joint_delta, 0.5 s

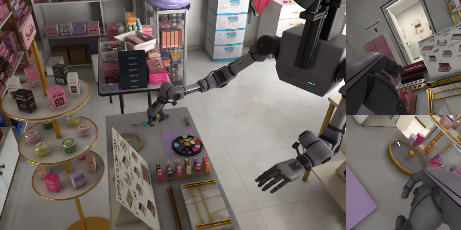R joints 13 40 76 37 -59 2, 513 -570 41, -7 1 -100, 98 -18 -7, 18, tips 15 24 109, 23 70 110, 5 44 74, -11 40 66, -27 38 60. L joints 10 0 120 23 -65 -4, 571 188 222, 43 -34 -84, -86 13 -49, 96, tips 15 12 123, 26 -105 124, 5 -106 125, -16 -106 122, -40 -102 103. Torso joints 504. Base. Camera 1370 534 1102, -54 -61 -58, -75 66 0

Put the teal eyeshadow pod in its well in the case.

R589500294442614564500t500500500i500500500m500500500r500500500l500500500 B500500500
